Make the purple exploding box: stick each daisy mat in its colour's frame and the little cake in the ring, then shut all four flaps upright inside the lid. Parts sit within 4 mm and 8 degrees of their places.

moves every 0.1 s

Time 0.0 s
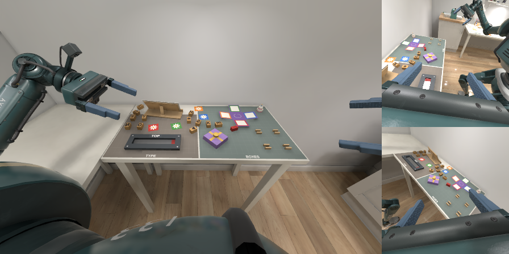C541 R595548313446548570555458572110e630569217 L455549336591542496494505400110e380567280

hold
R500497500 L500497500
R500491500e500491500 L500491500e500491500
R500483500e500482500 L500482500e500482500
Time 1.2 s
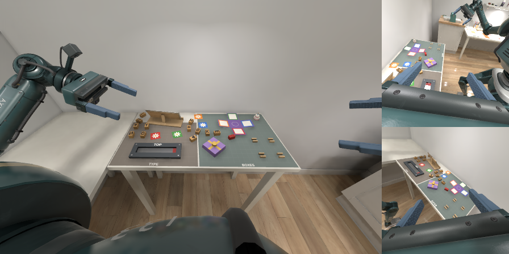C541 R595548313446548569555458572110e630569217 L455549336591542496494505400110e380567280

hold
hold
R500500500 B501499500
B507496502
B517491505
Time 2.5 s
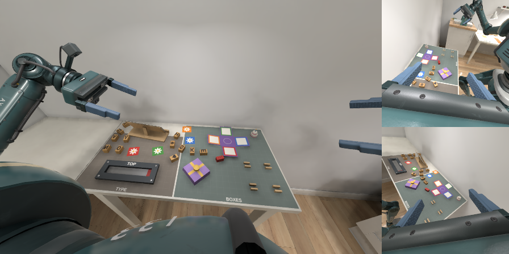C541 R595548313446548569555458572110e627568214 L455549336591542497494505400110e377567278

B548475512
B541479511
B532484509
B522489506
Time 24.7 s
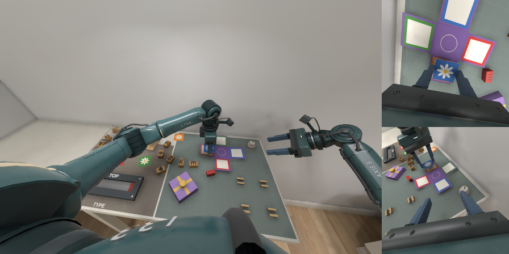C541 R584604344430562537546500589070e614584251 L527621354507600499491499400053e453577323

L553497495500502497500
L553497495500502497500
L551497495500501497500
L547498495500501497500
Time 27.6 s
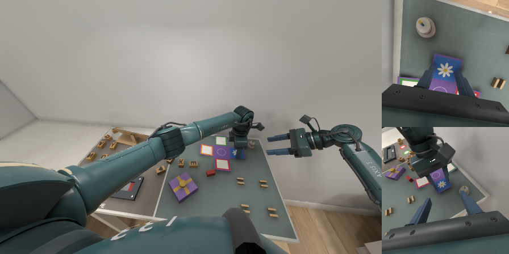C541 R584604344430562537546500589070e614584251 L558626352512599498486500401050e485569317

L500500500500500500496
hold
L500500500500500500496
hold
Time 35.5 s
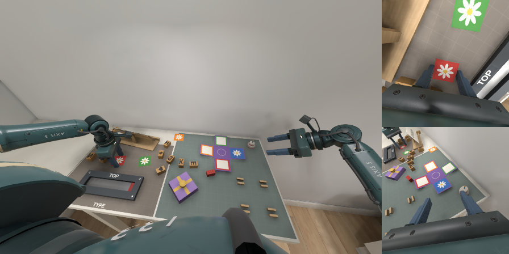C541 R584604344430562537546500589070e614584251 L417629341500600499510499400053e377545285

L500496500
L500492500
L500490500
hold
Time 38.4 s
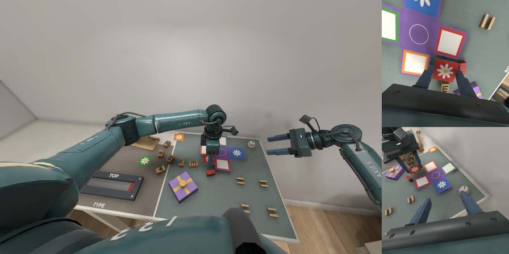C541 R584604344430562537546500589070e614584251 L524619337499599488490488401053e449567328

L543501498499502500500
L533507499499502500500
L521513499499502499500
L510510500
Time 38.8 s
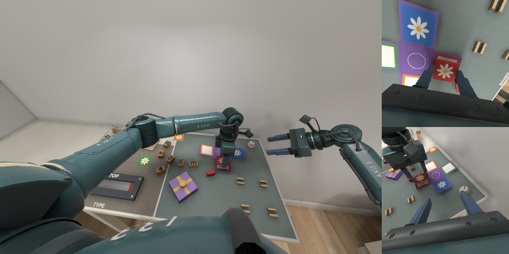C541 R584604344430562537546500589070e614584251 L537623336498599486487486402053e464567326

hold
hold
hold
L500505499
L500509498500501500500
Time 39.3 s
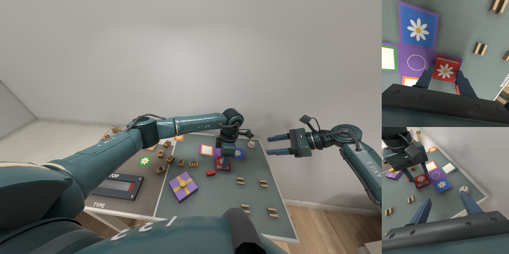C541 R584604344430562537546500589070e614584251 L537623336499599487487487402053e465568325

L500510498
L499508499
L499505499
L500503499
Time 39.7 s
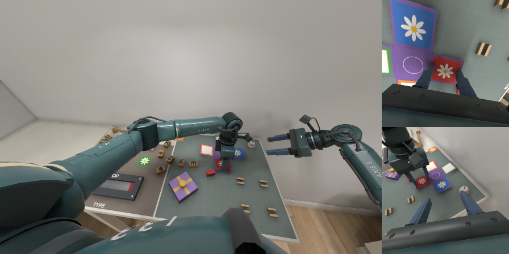C541 R584604344430562537546500589070e614584251 L537627336499599487486487402053e465569325

hold
L500501500
hold
hold
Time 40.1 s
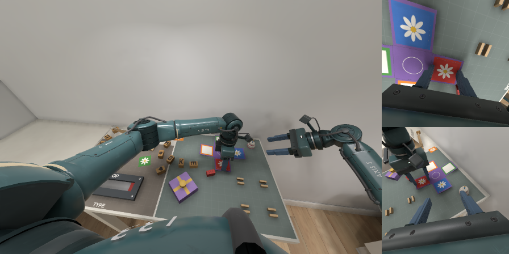C541 R584604344430562537546500589070e614584251 L537628336499599487486487402053e465570325

hold
L500501500500500500504
hold
L500499500
L499496501501500500496
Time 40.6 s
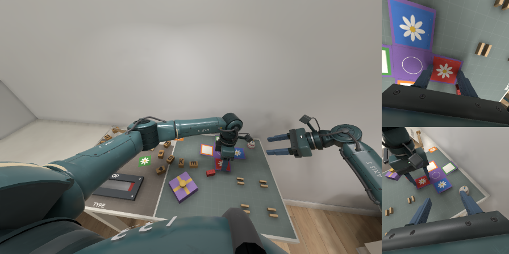C541 R584604344430562537546500589070e614584251 L537628336499599487486487402057e465570325

hold
L500498500500500500496
L501499500500500500496
hold
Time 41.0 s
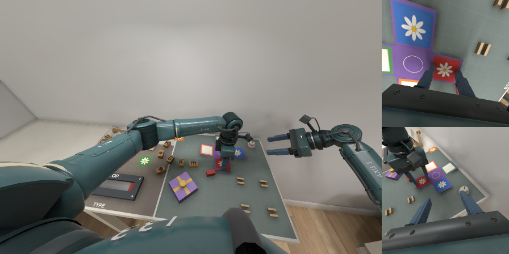C541 R584604344430562537546500589070e614584251 L537626336499599488486488402049e465569325

L500500500500500500496
hold
L500500500500500500496
hold
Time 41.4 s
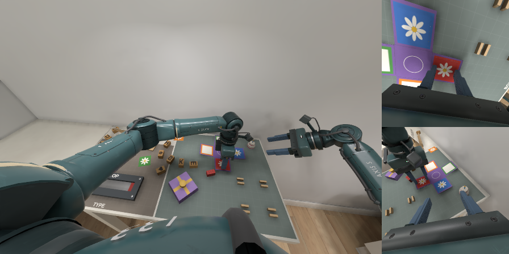C541 R584604344430562537546500589070e614584251 L537626336499599488486488402041e465569325

L500500500500500500496
hold
L500500500500500500497
L500501500
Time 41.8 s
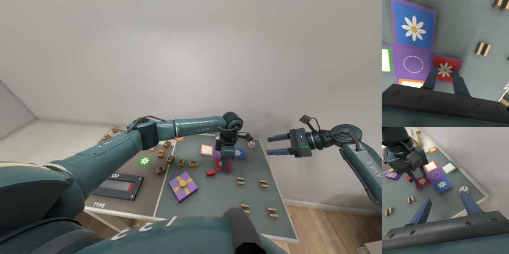C541 R584604344430562537546500589070e614584251 L537626336499599488486488402034e465569325

L500503500502500500500
L500505499504500500500
L500505499507500499500
L500505500509500498500
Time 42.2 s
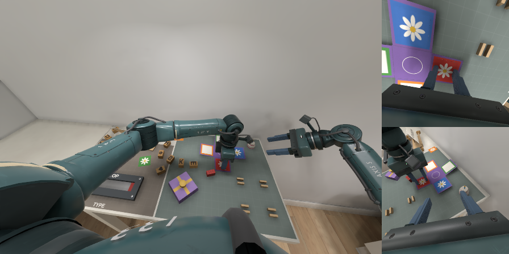C541 R584604344430562537546500589070e614584251 L537628335499600494486494401034e464570325

L499504500506500499500
L499504500502500500500
hold
L499504500
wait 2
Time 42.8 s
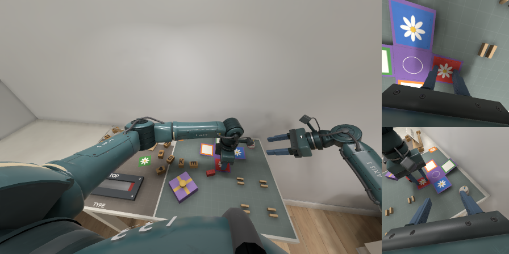C541 R584604344430562537546500589070e614584251 L537629336501600500486500401034e462570325

L499498500
L498490500500501500527
L489476501500507500500
L478468501500514500500
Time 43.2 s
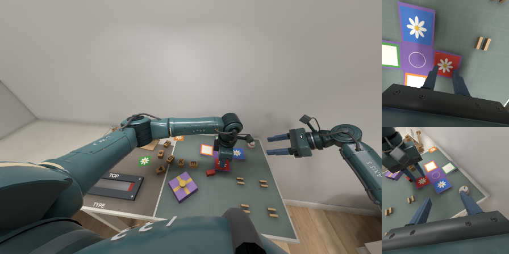C541 R584604344430561537546500589070e614584251 L534621336500600500478500402034e460567327

L467474502500517500500
L459484503500517500500
L454492503500517501500
L451497503500517501500
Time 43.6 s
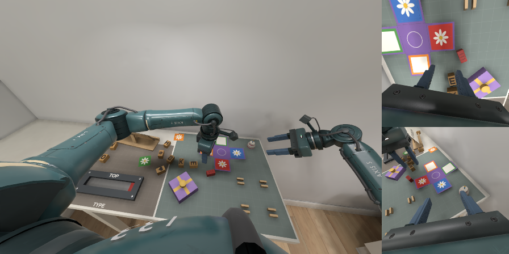C541 R584604344430561537546500589070e614584251 L516615337500600500454500411054e443563329

L451500503500517500500
L451501503500517500500
L451501503500517501500
L451501503500517501500
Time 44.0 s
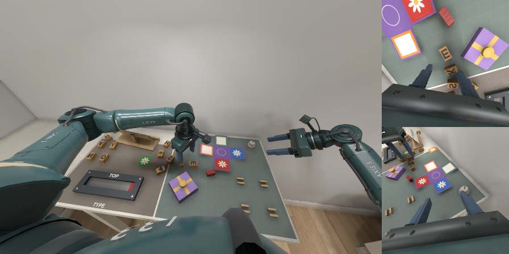C541 R584604344430561537546500589070e614584251 L494615338500600500432500426061e422560325

L452500503500517500500
L451500503500517500500
L451500504500517501500
L452500504500517501500
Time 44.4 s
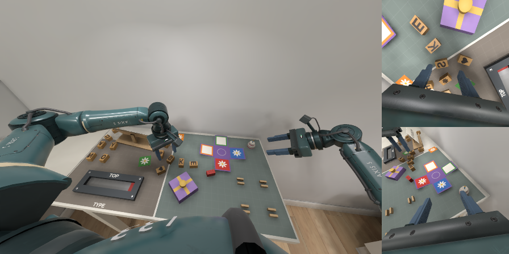C541 R584604344430561537546500589070e614584251 L472615340500600500416500446061e403556316

L451501504500517501500
L452503503500517501500
L456508502500517500500
L462515502500516500500
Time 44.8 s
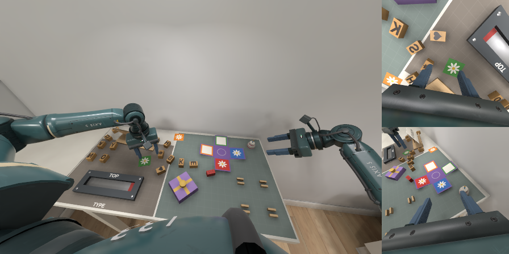C541 R584604344430561537546500589070e614584251 L452618341501600500405501469061e389552304

L474522502500514501500
L487525502500511501500
L496516501500506500500
L499505500
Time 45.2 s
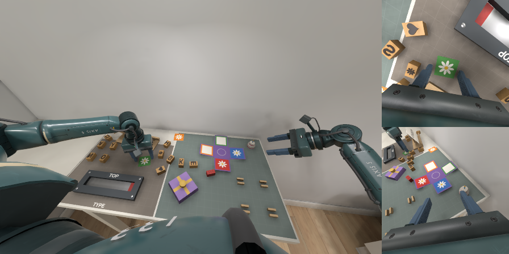C541 R584604344430562537546500589070e614584251 L447626341500600500402500482061e386552300

hold
hold
L500505499500501501500
L500510498
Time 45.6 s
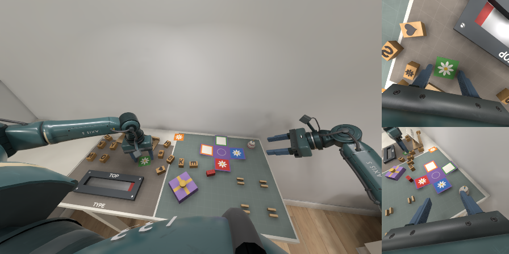C541 R584604344430562537546500589070e614584251 L447627341500600500401500483061e386552300

L500512498
L500511499
L500508500
hold
hold
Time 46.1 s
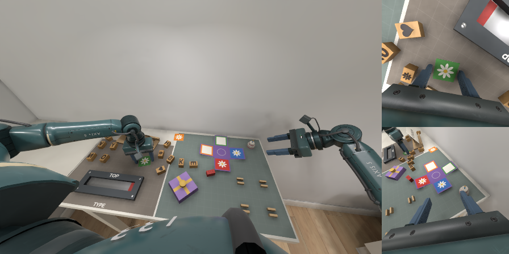C541 R584604344430561537546500589070e614584251 L447629341499600500401499483061e387553301

L500509500500500500500
hold
L500508500
L500506500
L500505500500500500497
L500504500500500500496
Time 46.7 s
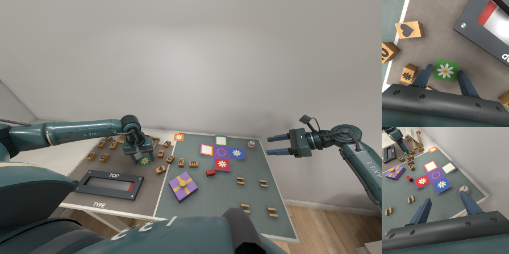C541 R584604344430561537546500589070e614584251 L447629341499600500401499483061e387553301

hold
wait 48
L500502500
L500500500
L500498500500500500497
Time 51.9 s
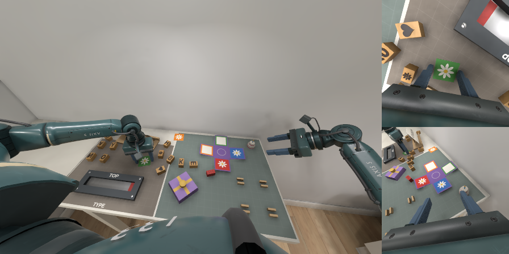C541 R584604344430562537546500589070e614584251 L447629341499600500401499483057e387553301

L500496500
L500492500500500500497
L500490500
L500493500500500500497
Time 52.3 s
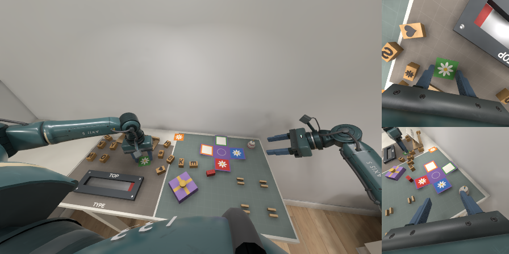C541 R584604344430562537546500589070e614584251 L447626340499600499401499483052e386553300

hold
L500500500500500500497
hold
L500501500
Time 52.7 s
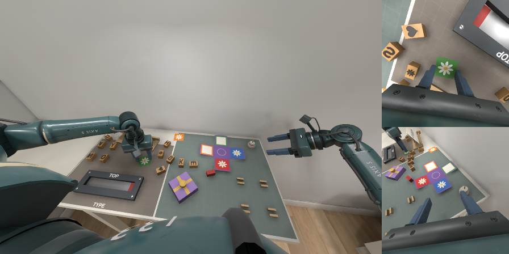C541 R584604344430562537546500589070e614584251 L447625340499600500401499483046e386552300

L500504500
L500506500500500500515
L500504500
hold
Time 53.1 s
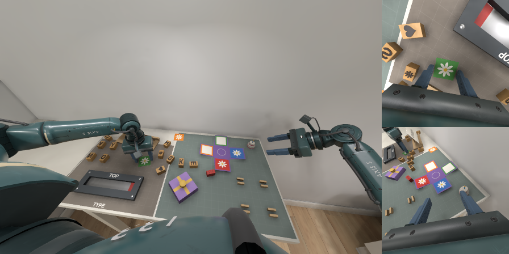C541 R584604344430562537546500589070e614584251 L447627340499600499401499483060e387553300

hold
L500501500
L500503500
L500505500500500499500
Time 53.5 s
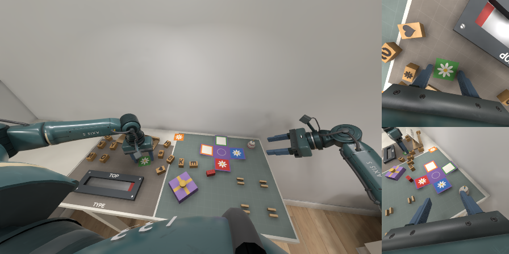C541 R584604344430562537546500589070e614584251 L447628340499600500401499483061e387553300

L501506500
L501507500501500499500
L502506501501500498500
L504506501500500497500
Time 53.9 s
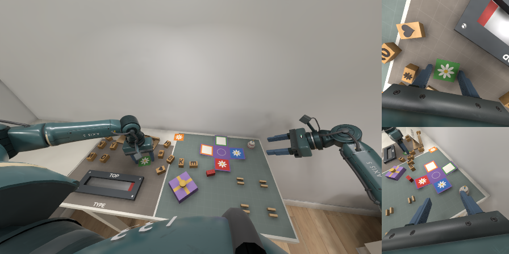C541 R584604344430561537546500589070e614584251 L447629341501600500401501483062e386553301

L506506501500500497500
L508506501501500496500
L509506502501500495500
L510505502
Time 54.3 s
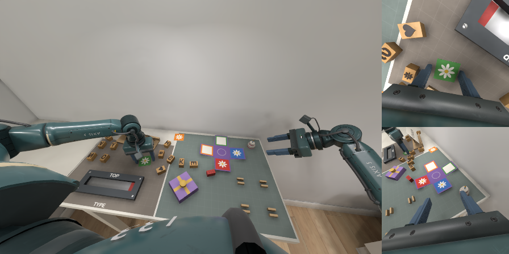C541 R584604344430562537546500589070e614584251 L448629341501600500401501483064e387554301

L508502501500501499500
L505499501500501501500
L500496500500500501500
L499494499
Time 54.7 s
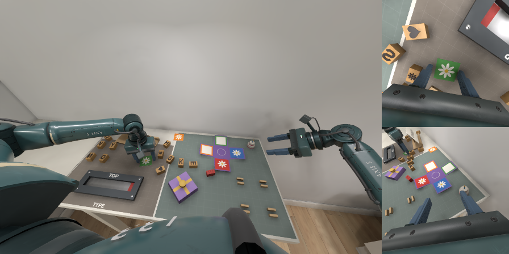C541 R584604344430562537546500589070e614584251 L449628341499600499401499484061e388554302

L500496500
hold
hold
hold
L499502500
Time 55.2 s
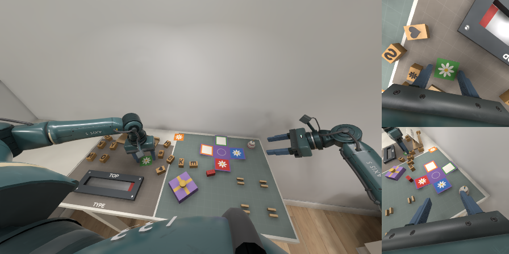C541 R584604344430562537546500589070e614584251 L449627341500600500401500484061e388554302

L499505500
L499509500500501501500
L500511500
L500508500500500500500
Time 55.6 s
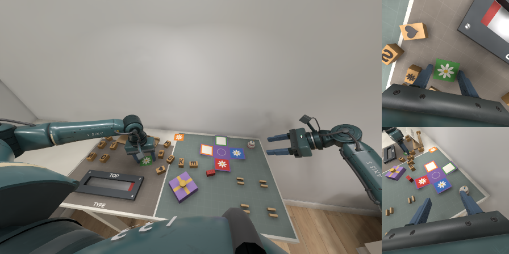C541 R584604344430561537546500589070e614584251 L449629341499600500401499485060e388554302

hold
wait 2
L499506500
L500504500500500500497
hold
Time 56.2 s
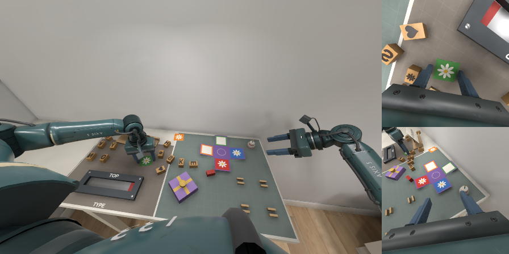C541 R584604344430561537546500589070e614584251 L449629341499600499401499485059e388554302

hold
hold
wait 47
L499502500
L499500500
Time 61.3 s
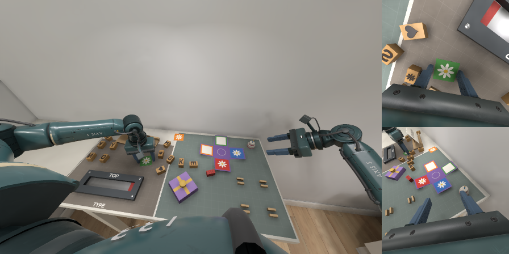C541 R584604344430562537546500589070e614584251 L449629341499600500401499485057e388554302

L500498500500500500497
L500496500
L500492500500500500497
L500490500
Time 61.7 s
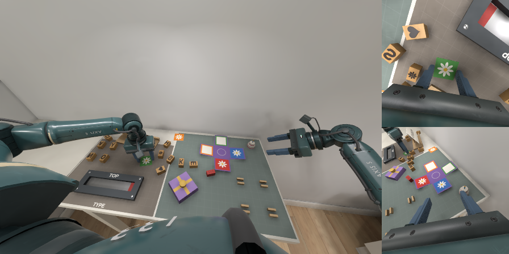C541 R584604344430562537546500589070e614584251 L449627341499600499401499485052e388554302

L500494499500500500497
hold
L500500500500500500497
hold
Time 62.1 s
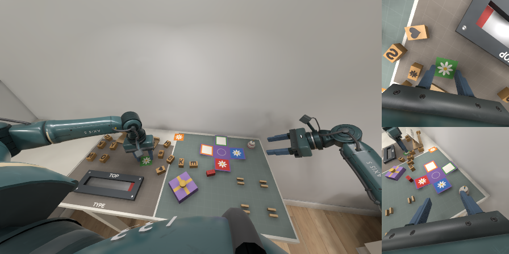C541 R584604344430562537546500589070e614584251 L449626341499600499401499485046e387553301

hold
L500503500
L501506500500500500515e501498502
L500505500
hold
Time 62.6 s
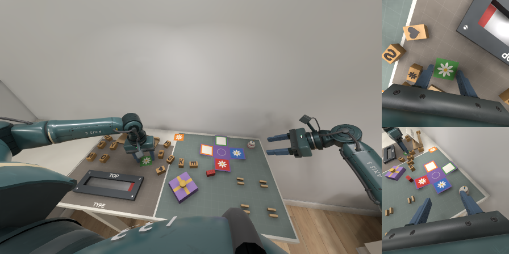C541 R584604344430562537546500589070e614584251 L449627341499600499401499485060e388553302

hold
L500501500
L500502500
L500505500500500501500
